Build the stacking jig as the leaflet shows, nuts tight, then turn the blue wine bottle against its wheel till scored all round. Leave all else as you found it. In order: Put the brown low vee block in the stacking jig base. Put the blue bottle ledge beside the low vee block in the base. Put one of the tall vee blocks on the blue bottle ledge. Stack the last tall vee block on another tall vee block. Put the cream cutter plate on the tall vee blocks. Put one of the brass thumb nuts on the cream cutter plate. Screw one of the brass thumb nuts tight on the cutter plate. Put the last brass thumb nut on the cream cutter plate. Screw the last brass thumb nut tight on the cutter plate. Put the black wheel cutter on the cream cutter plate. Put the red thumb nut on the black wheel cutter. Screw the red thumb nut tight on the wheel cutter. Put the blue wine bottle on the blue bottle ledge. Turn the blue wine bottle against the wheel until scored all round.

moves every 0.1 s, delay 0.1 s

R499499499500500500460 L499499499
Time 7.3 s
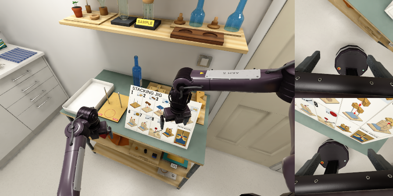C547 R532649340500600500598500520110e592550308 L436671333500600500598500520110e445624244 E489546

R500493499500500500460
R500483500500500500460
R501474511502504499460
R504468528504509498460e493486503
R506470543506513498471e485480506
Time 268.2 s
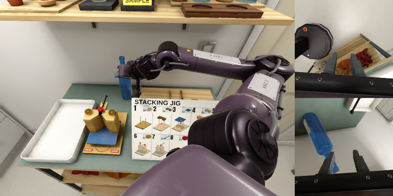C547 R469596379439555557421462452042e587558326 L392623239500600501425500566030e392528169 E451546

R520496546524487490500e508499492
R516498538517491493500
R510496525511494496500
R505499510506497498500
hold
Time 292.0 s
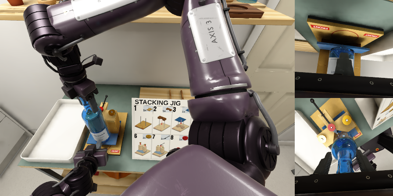C547 R446597329500600500582499443056e519507331 L446646317492558581400500491000e394578212 E451546

R501500499500547500500 L500499502
R501500499500552500500 L500500503
R501500499500553500500
R501500499500553500500e498501500
R501500500500553500500e498497497
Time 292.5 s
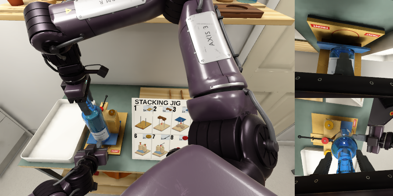C547 R446597329500600499506499400056e520512335 L446646318493558581400500491000e394578213 E451546

R501499499501553500500 L500499501
R501499499500553500500e497500500
R501500499500552500500
R501500499500552500500e497498498
R501500500500553500500e497498497
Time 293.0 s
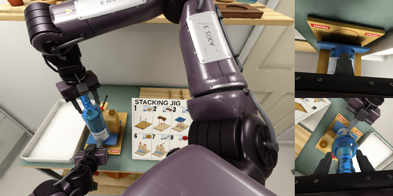C547 R446597329500600500419500441056e520512335 L446646318493558581400500491000e394578213 E451546

R501499500500553500500
R501499499500553500500e497500499
R501500499500553500500
R500499499500553500500e496500500
R500499499500552500500e496497498
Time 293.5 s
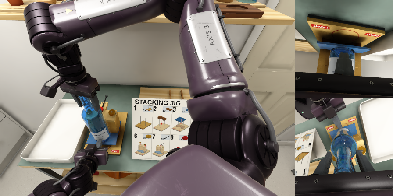C547 R446597329500600500407500537056e520512334 L446646318493558581400500491000e394578213 E451546

R501499499500552500500
R501500499500541500500e497501499
R501500500500520500500
hold
hold
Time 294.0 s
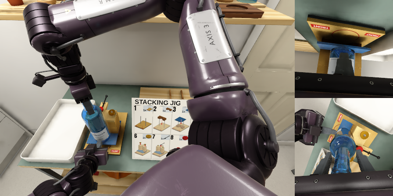C547 R446597329500600500451500587056e520511334 L446646318493558581400500491000e394578213 E451546

hold
hold
R501500499500500500460
hold
hold
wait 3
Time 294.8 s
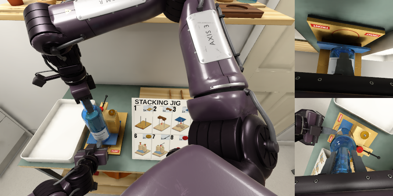C547 R446597329500600500451500587031e520511334 L446646318493558581400500491000e394578213 E451546

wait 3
R500499501
R500499502
R499499502
hold
R500499502501498501500
